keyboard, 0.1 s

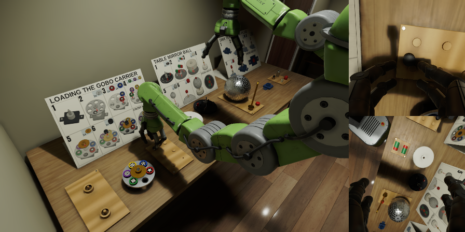R 202 330 833, -2 100 -1, -91 -1 41, 126, tips 18 -74 147, 18 74 147, -18 74 147, -18 -74 147. L -83 657 669, 0 100 0, 74 0 -67, 36, tips 18 26 146, 18 -26 147, -18 -26 146, -18 26 146. Base. Camera 699, 1 61 79, 100 -2 0

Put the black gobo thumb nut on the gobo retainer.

L> d1 f6 x1
